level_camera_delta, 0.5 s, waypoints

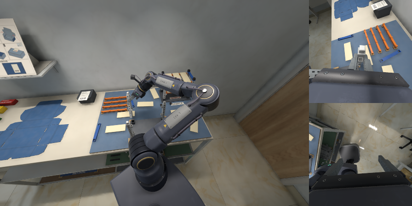R 512 329 -62, 0 100 0, 61 0 -80, 110. L -169 516 487, -70 71 -8, 15 26 95, 17. Base. Head 53 49. Camera 726, 0 75 66, 100 0 0

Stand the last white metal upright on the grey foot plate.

R500500499 L517474427529467503483 B500500500 E499500
